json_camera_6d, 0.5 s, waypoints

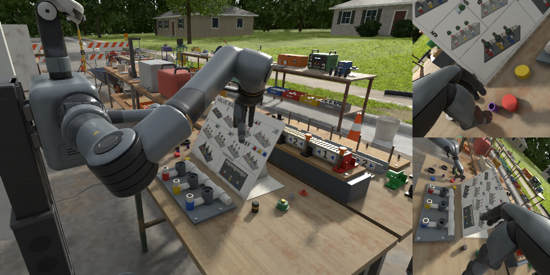R 101 -20 752, 1 92 39, 6 -39 92, 96, tips 17 -13 122, 29 106 123, 6 107 125, -18 107 121. L -169 32 1467, 1 92 38, -98 9 -20, 31, tips 17 -23 124, 26 -71 124, 6 -71 124, -13 -40 66. Base. Camera 665, 0 -92 -39
{"right": {"position": [0.101, -0.020, 0.752], "rotation": [-0.998, -0.020, 0.060, 0.063, -0.388, 0.920], "gripper": 0.096, "thumb": [0.017, -0.013, 0.122], "index": [0.029, 0.106, 0.123], "middle": [0.006, 0.107, 0.125], "ring": [-0.018, 0.107, 0.121]}, "left": {"position": [-0.169, 0.032, 1.467], "rotation": [0.215, 0.373, -0.903, -0.977, 0.089, -0.196], "gripper": 0.031, "thumb": [0.017, -0.023, 0.124], "index": [0.026, -0.071, 0.124], "middle": [0.006, -0.071, 0.124], "ring": [-0.013, -0.040, 0.066]}, "base": [0.000, 0.000, 0.000]}

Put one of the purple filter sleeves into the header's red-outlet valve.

{"right": {"position": [0.101, -0.020, 0.752], "rotation": [-0.998, -0.020, 0.060, 0.063, -0.388, 0.920], "gripper": 0.096, "thumb": [0.017, -0.013, 0.122], "index": [0.029, 0.106, 0.124], "middle": [0.006, 0.107, 0.125], "ring": [-0.018, 0.107, 0.121]}, "left": {"position": [-0.166, 0.064, 1.479], "rotation": [0.217, 0.374, -0.902, -0.976, 0.091, -0.198], "gripper": 0.031, "thumb": [0.017, -0.023, 0.124], "index": [0.026, -0.070, 0.125], "middle": [0.006, -0.071, 0.125], "ring": [-0.013, -0.040, 0.066]}, "base": [0.000, 0.000, 0.000]}
